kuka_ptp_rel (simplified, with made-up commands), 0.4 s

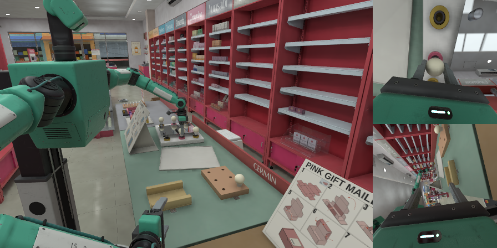R joints 56 86 -99 104 3 56 -47, 413 -350 183, 22 96 -16, 0 -16 -99, 74. L joints 78 81 -107 88 90 -62 -167, 479 615 86, -1 -1 -100, -10 100 -1, 44. Torso joints 755. Base. Camera 465 -875 618, 3 95 -30, 100 -4 -2

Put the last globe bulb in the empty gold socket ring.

R: PTP_REL {A1 0.02, A2 -0.09, A3 0.01, A4 -0.12, A5 0.00, A6 0.03, A7 0.08}
L: PTP_REL {A1 0.01, A2 -0.06, A3 0.01, A4 -0.01, A5 0.02, A6 -0.04, A7 -0.03}
L: GRIP(60.2)
